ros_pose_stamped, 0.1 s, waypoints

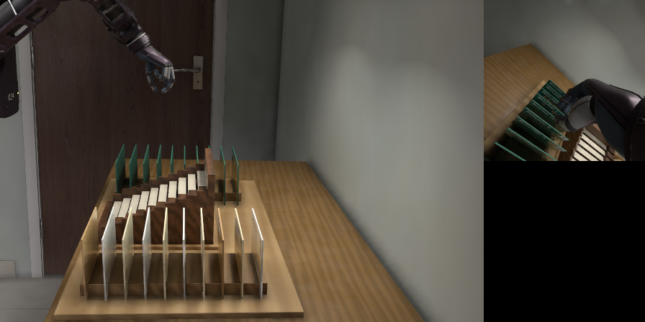R 497 15 288, -1 0 -100, 100 0 -1, 9, tips 13 28 104, 20 50 105, 5 51 105, -8 34 55, -18 33 50. Base. Camera 567 -1555 521, 10 96 -26, 100 -9 4
pose: {position: {x: 0.4971, y: 0.0147, z: 0.2879}, orientation: {x: -0.707, y: -0.708, z: 0.002, w: 0.003}}
gripper: {position: 0.0094}
thumb: {thumb_x: 0.0127, thumb_y: 0.0285, thumb_z: 0.1039}
index: {index_x: 0.0197, index_y: 0.0504, index_z: 0.1051}
middle: {middle_x: 0.0054, middle_y: 0.0506, middle_z: 0.1050}
ring: {ring_x: -0.0081, ring_y: 0.0338, ring_z: 0.0547}
little: {little_x: -0.0175, little_y: 0.0331, little_z: 0.0497}
base: {forward: 0.0000, left: 0.0000, turn_left: 0.000}

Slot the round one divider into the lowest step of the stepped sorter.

pose: {position: {x: 0.5527, y: -0.0142, z: 0.2325}, orientation: {x: -0.707, y: -0.707, z: 0.000, w: 0.001}}
gripper: {position: 0.0125}
thumb: {thumb_x: 0.0128, thumb_y: 0.0271, thumb_z: 0.1046}
index: {index_x: 0.0197, index_y: 0.0522, index_z: 0.1052}
middle: {middle_x: 0.0054, middle_y: 0.0518, middle_z: 0.1051}
ring: {ring_x: -0.0081, ring_y: 0.0338, ring_z: 0.0557}
little: {little_x: -0.0171, little_y: 0.0331, little_z: 0.0504}
base: {forward: -0.0002, left: -0.0003, turn_left: 0.000}
